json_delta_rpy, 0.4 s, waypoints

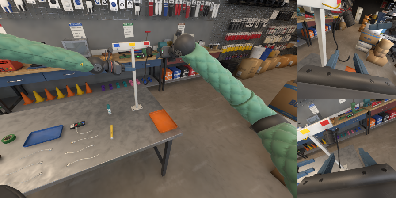R 841 93 485, 78 47 -42, 48 -87 -9, 75. L 782 286 421, 72 -64 -25, -66 -75 0, 45. Camera 148 25 656, 80 19 -57, 23 -97 0

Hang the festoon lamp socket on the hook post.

{"right": {"position": {"x": 0.8, "y": -1.2, "z": -0.9}, "rotation": {"roll": 0.3, "pitch": 0.0, "yaw": -0.1}}, "left": {"position": {"x": -11.1, "y": 9.6, "z": 6.7}, "rotation": {"roll": 0.2, "pitch": 0.4, "yaw": -0.8}}}
